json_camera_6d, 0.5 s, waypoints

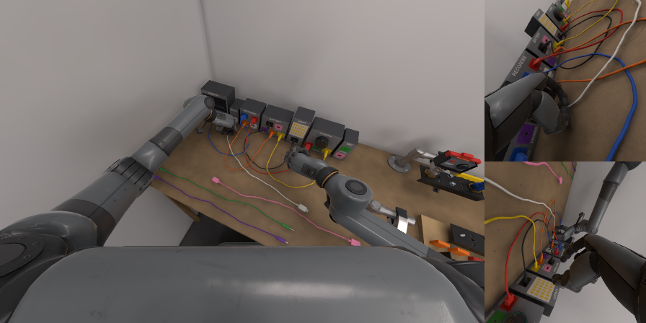R 199 -31 572, 19 -56 80, -98 -19 10, 13, tips 25 24 124, 26 72 125, 6 35 77, -12 33 68. L -66 -138 800, 6 39 92, -99 14 1, 0, tips 18 -38 108, 24 -51 109, 6 -44 71, -13 -41 63. Base. Head 0 58. Camera 1427, 0 -53 -85
{"right": {"position": [0.199, -0.031, 0.572], "rotation": [-0.100, 0.803, 0.588, -0.977, -0.192, 0.097], "gripper": 0.013, "thumb": [0.025, 0.024, 0.124], "index": [0.026, 0.072, 0.125], "middle": [0.006, 0.035, 0.077], "ring": [-0.012, 0.033, 0.068]}, "left": {"position": [-0.066, -0.138, 0.800], "rotation": [0.130, 0.910, -0.393, -0.990, 0.144, 0.008], "gripper": 0.000, "thumb": [0.018, -0.038, 0.108], "index": [0.024, -0.051, 0.109], "middle": [0.006, -0.044, 0.071], "ring": [-0.013, -0.041, 0.063]}, "base": [0.000, 0.000, 0.000], "head": [-0.001, 1.014]}

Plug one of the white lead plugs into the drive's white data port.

{"right": {"position": [0.199, -0.031, 0.572], "rotation": [-0.100, 0.803, 0.588, -0.977, -0.192, 0.097], "gripper": 0.013, "thumb": [0.025, 0.024, 0.124], "index": [0.026, 0.072, 0.125], "middle": [0.006, 0.035, 0.077], "ring": [-0.013, 0.033, 0.068]}, "left": {"position": [-0.068, -0.135, 0.798], "rotation": [0.130, 0.910, -0.393, -0.990, 0.144, 0.008], "gripper": 0.000, "thumb": [0.020, -0.054, 0.099], "index": [0.023, -0.036, 0.098], "middle": [0.006, -0.044, 0.065], "ring": [-0.013, -0.042, 0.057]}, "base": [0.000, 0.000, 0.000], "head": [-0.001, 1.014]}
